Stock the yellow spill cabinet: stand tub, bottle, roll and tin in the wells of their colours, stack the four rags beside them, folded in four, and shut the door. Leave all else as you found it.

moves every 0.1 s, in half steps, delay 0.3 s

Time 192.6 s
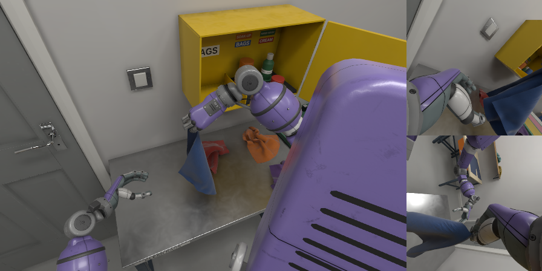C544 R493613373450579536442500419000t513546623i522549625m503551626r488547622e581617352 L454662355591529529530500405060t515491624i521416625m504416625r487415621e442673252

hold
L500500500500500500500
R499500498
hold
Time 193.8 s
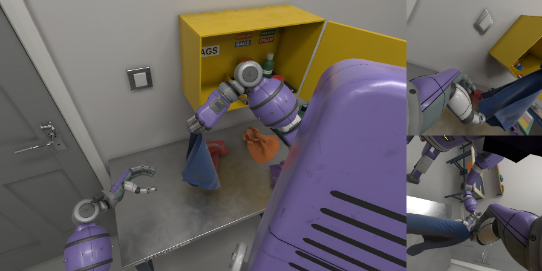C544 R495613372444579527457500410000t513546623i522549625m503550626r488547622e579616353 L458662359594526521521500402060t515491624i521416625m504416625r487415621e442672258

hold
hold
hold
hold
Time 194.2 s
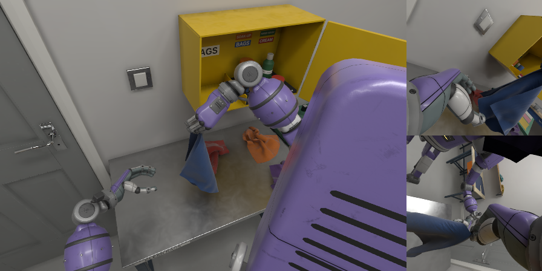C544 R495613372444579527457500410000t513546623i522549625m503550626r488547622e579616353 L458662359594526521521500402060t515491624i521416625m504416625r487415621e442672258

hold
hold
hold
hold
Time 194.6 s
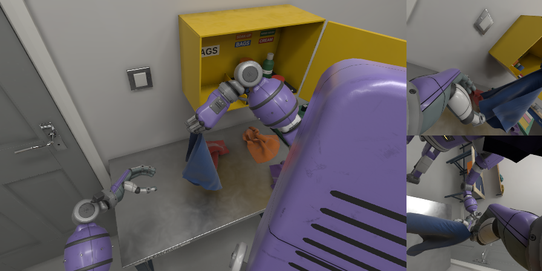C544 R495613372444579527457500410000t513546623i522549625m503550626r488547622e579616353 L458662359594526521521500402060t515491624i521416625m504416625r487415621e442672258

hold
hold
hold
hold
